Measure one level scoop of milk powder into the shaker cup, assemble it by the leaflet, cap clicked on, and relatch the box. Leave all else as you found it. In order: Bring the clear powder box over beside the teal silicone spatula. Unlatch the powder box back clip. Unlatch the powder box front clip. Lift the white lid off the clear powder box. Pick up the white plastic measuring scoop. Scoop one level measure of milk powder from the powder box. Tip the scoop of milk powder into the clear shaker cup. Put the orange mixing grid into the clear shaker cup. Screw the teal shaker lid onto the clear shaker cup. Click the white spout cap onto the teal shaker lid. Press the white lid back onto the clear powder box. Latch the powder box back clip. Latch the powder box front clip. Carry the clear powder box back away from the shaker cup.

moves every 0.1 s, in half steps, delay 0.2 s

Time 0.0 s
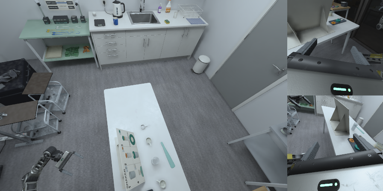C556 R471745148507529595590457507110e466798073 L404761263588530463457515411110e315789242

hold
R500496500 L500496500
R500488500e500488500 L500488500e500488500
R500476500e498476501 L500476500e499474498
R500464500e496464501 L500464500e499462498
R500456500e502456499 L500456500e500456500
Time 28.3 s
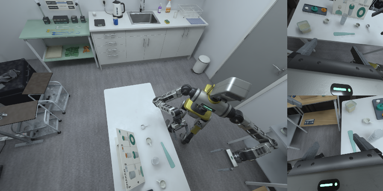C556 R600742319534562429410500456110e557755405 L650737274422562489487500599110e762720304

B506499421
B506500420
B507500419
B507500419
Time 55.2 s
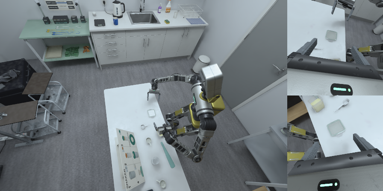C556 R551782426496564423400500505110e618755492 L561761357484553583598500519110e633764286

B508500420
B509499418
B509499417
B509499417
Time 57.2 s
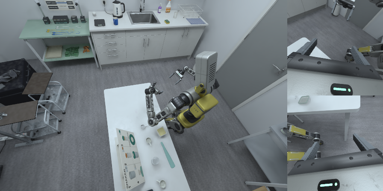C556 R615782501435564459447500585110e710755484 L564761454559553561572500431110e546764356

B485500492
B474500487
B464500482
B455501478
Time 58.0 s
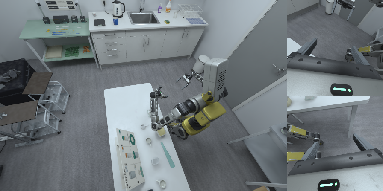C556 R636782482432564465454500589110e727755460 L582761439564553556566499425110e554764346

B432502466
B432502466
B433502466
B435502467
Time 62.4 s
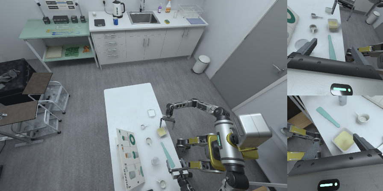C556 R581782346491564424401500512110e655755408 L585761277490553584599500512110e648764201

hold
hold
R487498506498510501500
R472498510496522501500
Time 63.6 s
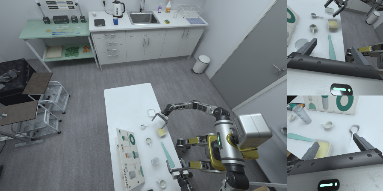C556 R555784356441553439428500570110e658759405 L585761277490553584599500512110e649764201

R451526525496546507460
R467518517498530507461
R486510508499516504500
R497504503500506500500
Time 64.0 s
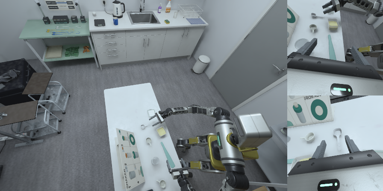C556 R544789362421547461456500590061e658767396 L585761277490553584599500512110e649764201

hold
hold
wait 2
R495510497
R490520494500498500500
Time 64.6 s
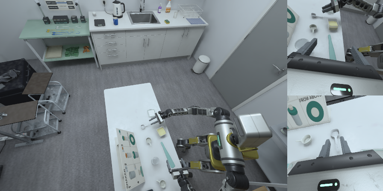C556 R542790363418545466462500593032e659769392 L585761277490553584599500512110e649764201

R483534490
R478544487500498500500
R478544487
R481536491
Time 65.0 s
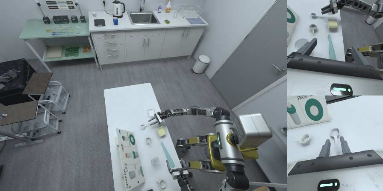C556 R540794362418545465461500592032e656769391 L585761277490553584599500512110e649764201

R486524493
R493514496
R498506501
hold
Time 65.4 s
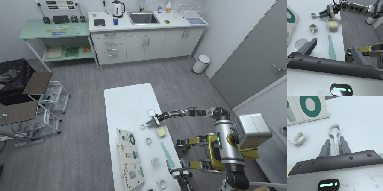C556 R536802359418545465461500592032e652769388 L585761277490553584599500512110e649764201

R500500500
R500500500500500500468
hold
hold
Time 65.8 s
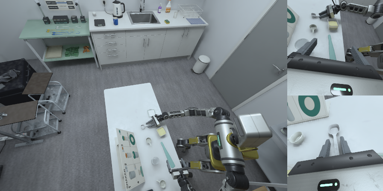C556 R536803359418545465461500592032e652769388 L585761277490553584599500512110e649764201

hold
hold
hold
R500490500
R504476499501498498500
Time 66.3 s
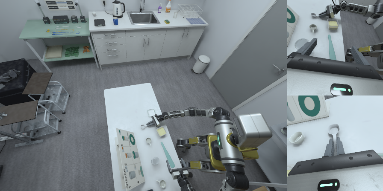C556 R536803359418545465461500592010e652769388 L585761277490553584599500512110e649764201

R516458500504490493500
R531446498509480485500
R547440498515466477500
R564442498519456470500
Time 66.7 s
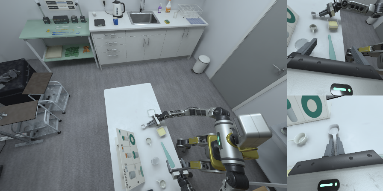C556 R537798359420548463458500591010e652768390 L585761277490553584599500512110e649764201

R577444500523452469500
R583446501527450468500
R584450505530450471500
R585454507533450475500
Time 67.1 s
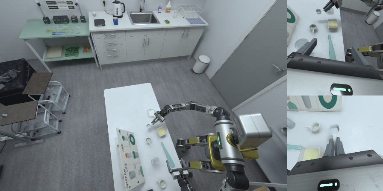C556 R547787359440564453438499578010e650758403 L585761277490553584599500512110e649764201

R587460508533452477500
R583464509532456479500
R564474508525466485500
R543486505516476492500
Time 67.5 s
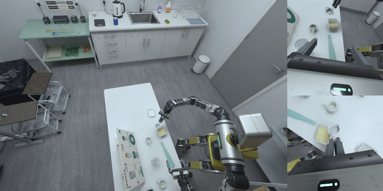C556 R568776360474586456412498548010e646747411 L585761277490553584599500512110e649764201

R521494503509486496500
hold
R499500498499500498500
hold
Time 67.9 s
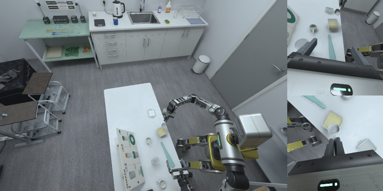C556 R578772362488593465405500530010e645742414 L585761277490553584599500512110e649764201

R499500498500500500500
R498502494506500498500
R496506486512500497500
R492512477519498495500
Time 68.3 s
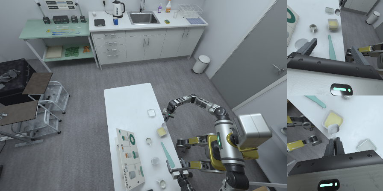C556 R578772362489593464405500530010e644742413 L585761277490553584599500512110e649764201

R490518470527498493500
R490526470532498489500
R491534473532500489500
R495540481529500492500e460492467
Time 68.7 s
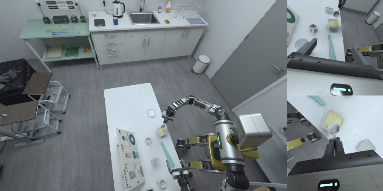C556 R576774357493597477404500529010e637743408 L585761277490553584599500512110e649764201

R496542486521500494500
R498540492512500497500
R499538496
R498532494498500501500
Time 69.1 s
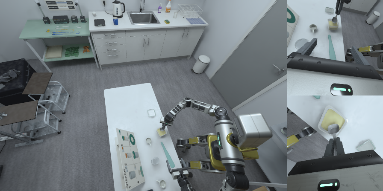C556 R575782353500600498404500529010e628742400 L585761277490553584599500512110e649764201

R497524490494500502500
R496518486486500504500
R496514485479500508500
R496512486473500509500
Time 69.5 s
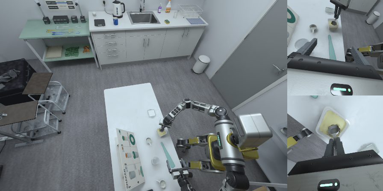C556 R574789351500600498404500529010e628744399 L585761277490553584599500512110e649764201

R497512490467498509500
R499512496463500510500 L496500507502498499500
R500508500464500512500 L490498517504496501500
R501502504464500512500 L478494535511494501500
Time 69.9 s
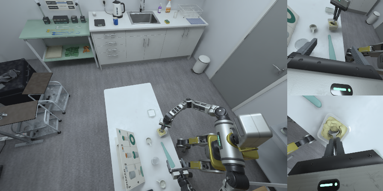C556 R574791349495598483404500529010e634747402 L585761277490553584599500512110e649764201

R502498508464500512500 L466492552516490504500
R503492512463500510500 L458496567520486505500
R504488514463500510500 L453498574522484505500
R504486514464500512500 L452506577524484506500
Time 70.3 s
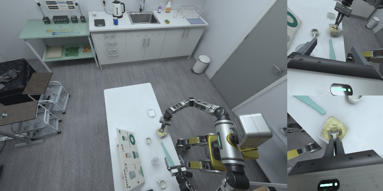C556 R574792349486588454404500529010e645749408 L581761284485547587599500517110e647767206

R504486514464502512500 L452512575524484506460
R504486509468504511500 L452518575523482508460e506532579
R505486505473510509500 L451520573523482508460e509528582
R506488500481518507500 L455526572523482508460
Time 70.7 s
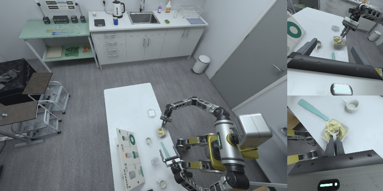C556 R575789352480571433404500529010e654751412 L571762300474530592596500528110e645774220

R510488497491528504500 L456530568521482509460
R511490495496534501500 L459536563519484509460
R513490494498536501500 L463536555519486509470
R513492494500534500500e540494512 L471530541515488509500
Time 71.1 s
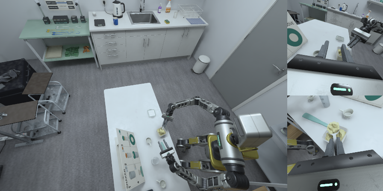C556 R576787352469560426408500539010e663752414 L562766314462515591593500538040e646778237

R513492494500532500500 L482520525510492506500
R509492496498526501500 L491510513
R505494497498516501500 L497504503502498499500
R501498498500508500500
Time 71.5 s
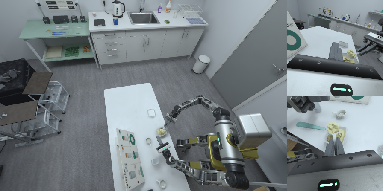C556 R579785351449559438423500563010e672750417 L555773325454500589589500546000e646779248

hold
R500500500 L500500500
hold
hold
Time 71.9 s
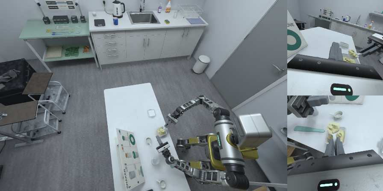C556 R579784350444559442428500569010e674750417 L554773325453500588588500547000e647779249

hold
L503504512
L507512525
L512520544
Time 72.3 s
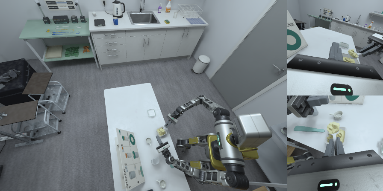C556 R580784350444559442428500569010e674750417 L554773326453500588588500547000e647779249

L517524557
L522526558e499496513
L523522550e493498496
R499500496 L522516536e497500495
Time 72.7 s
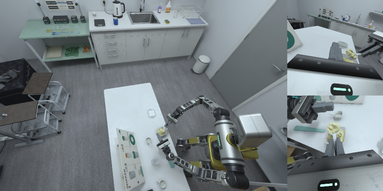C556 R580784350444559442428500569010e674750417 L556776332453500588588500547000e647779254

R497500495 L520510528e501500496
R494500493 L520504522e500500494
R492500492 L517500516e500500494
R492500492 L517500516e498500494
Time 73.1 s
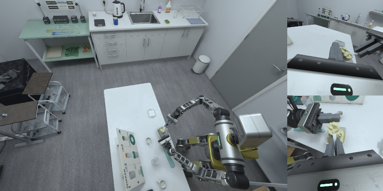C556 R579784350444559442428500569010e673750416 L561780343453500588588500547000e647779253

R492500492 L515500517e498500494
R492500492 L515500517e497500495
R492498492 L514500515e497500495
L511500510
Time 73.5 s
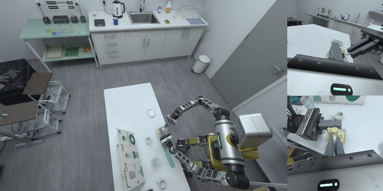C556 R578784349444559442428500569010e672752415 L565780346453500588588500547000e647779252

L505502505
R503500503 L497502497
R508498506 L489502490
R511498510 L483502482
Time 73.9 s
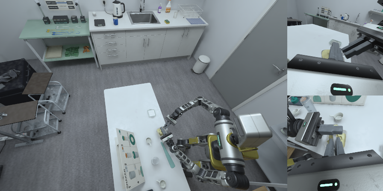C556 R576784347444559442428500569010e670753414 L567780349453500588588500547000e646779251

R512498513 L482500480
R512498513 L480500478
R511500511 L480498478
R508500508 L477494477
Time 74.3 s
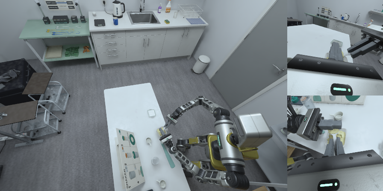C556 R578784349444559442428500569010e673751416 L564780346453500588588500547000e645779250

R505500505 L477490477
L483490482
L488494487
L494496493
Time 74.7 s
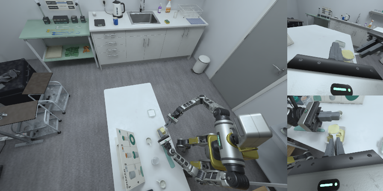C556 R580784351444559442428500569010e675749417 L560779341453500588588500547000e642778248

L498498499
hold
hold
L504492493
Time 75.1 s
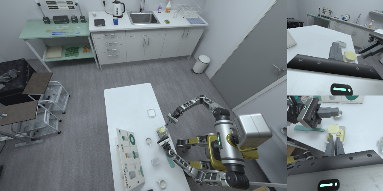C556 R580784351444559442428500569010e675749417 L558779339453500588588500547000e641778246

R500498500 L509484481
R501490496 L513472462495500497500e503498450
R499482488500498500500 L512462443491498496500
R497472472500494500500 L509452423486498493500
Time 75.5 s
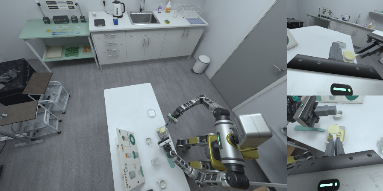C556 R580783351444559442428500569010e675749417 L559776337453500588588500547000e642778244

R495464456500490500500 L505448408482498488500
R491460436500486500500 L495450394475498484500
R491460418500484500500 L488458383468498482540
R489462406500482500500 L482466377466496480540e470464425
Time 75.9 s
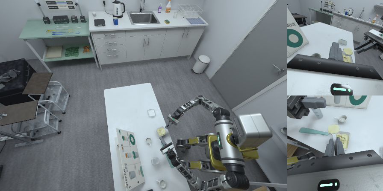C556 R580778345446559439425500566010e671751416 L561767322452511587587500548000e642776230

R488468402500482500500 L483474372466496480540e469454423
R488478400500482500500 L483484372468496480540
R487484398500480500500 L483492374468498480540
R487492398500480500500 L485502388472498480531
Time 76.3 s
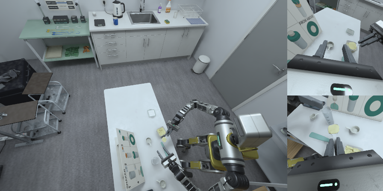C556 R577770326455559433417500556010e656757407 L558760296453538579586500551049e637768213

R488498400500482500500 L488506408477498485500
R491504411500484500500 L493506434483498490500
R494508429500488500500 L495504456488500493500
R495506450498492501500 L496502478
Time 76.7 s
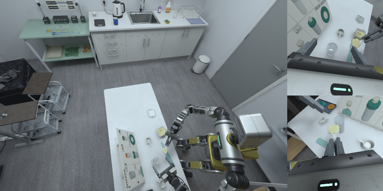C556 R574768302466559427409500542010e641761393 L555760270458561567585500553110e634757200

R496504468498494501500
R498502484
hold
hold
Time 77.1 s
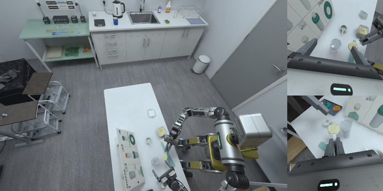C556 R573770292471559425407500537010e635761384 L554760266460564565585500553110e633754197

hold
R491502498
R480504495
R464506489
R451508486
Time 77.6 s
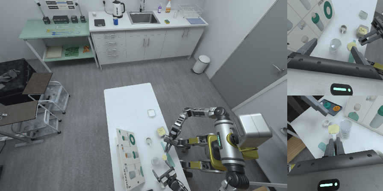C556 R572770292470559425407500537010e634761383 L554760266459564565585500553110e633754197

R446510483499502498500
R450510482496506493500
R467508484487514483500
R486504487480524472500
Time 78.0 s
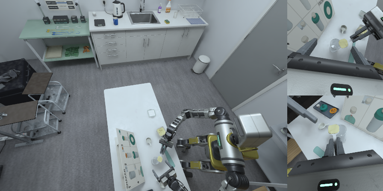C556 R562772288471559425407502537010e629759378 L554760266459564565585500553110e633754197

R501502489474530463500
R510500489470534458500
R513500488469532454500
R513500488470530456500
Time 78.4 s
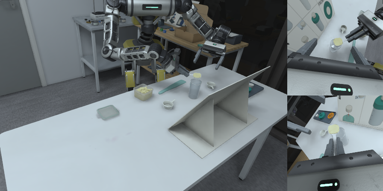C533 R568615486585553499481529406010e462604521 L588603488453564439421500561110e626597586

R505500515549528487500
R505498513547526488500e513524535
R505498509547522488500
R505500507545522490500
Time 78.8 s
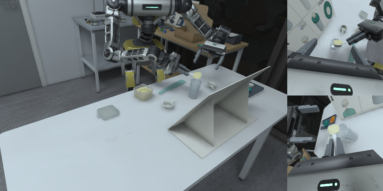C533 R569615489589545498467564430010e463609528 L588603488453564439421500561110e626597586

R505500507545520490500
R504498504543518490500
R504498504543518490500
R502496500541518490500
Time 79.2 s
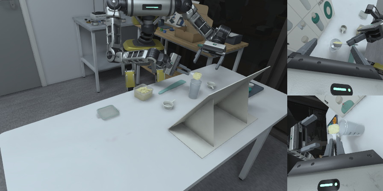C533 R570615491592539498464583458010e465613534 L588603488453564439421500561110e626597586

R504494500541516490500
R502494498543514490500
R502494498543514490500
R502492498543514490500
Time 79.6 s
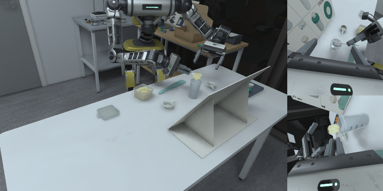C533 R571614491595532498468595495010e468615539 L588603488453564439421500561110e626597586

R500492496545512490500
R498492496547512488500
R499492494549512489500e520504518
R501492492551512489500
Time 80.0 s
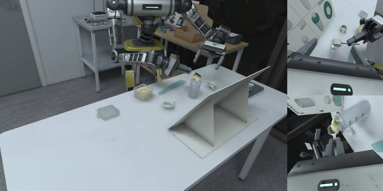C533 R571612490597525499476592530010e470616542 L588603488453564439421500561110e626597586

R501494490553510489500
R497496490555510487500
R497496490557510487500
R497498488559508488500
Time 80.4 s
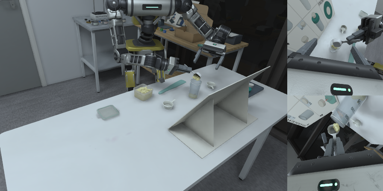C533 R571611489598518499486578561010e474617545 L588603488453564439421500561110e626597586

R497500488557506487500e502500498
R497504488551506489500e494500495
R497504492539504492500
R498500496525502494500 L500500500
